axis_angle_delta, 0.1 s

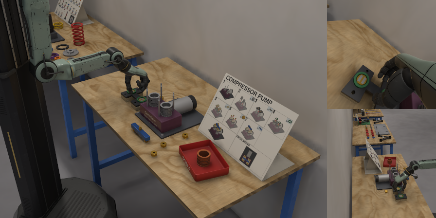R 323 353 75, 0 0 -100, 61 79 0, 44, tips 19 24 149, 30 88 150, 8 88 150, -14 48 80. Base. Camera 1029 -1315 1103, -27 80 -54, 95 31 -1

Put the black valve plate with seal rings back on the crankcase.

position: 0.0 0.0 -0.2; gripper: 4.4; thumb: 0.1 -0.1 0.0; index: 0.0 0.0 0.0; middle: 0.0 -0.1 0.0; ring: 0.0 0.0 0.0
base: 0.0 0.0 0.0
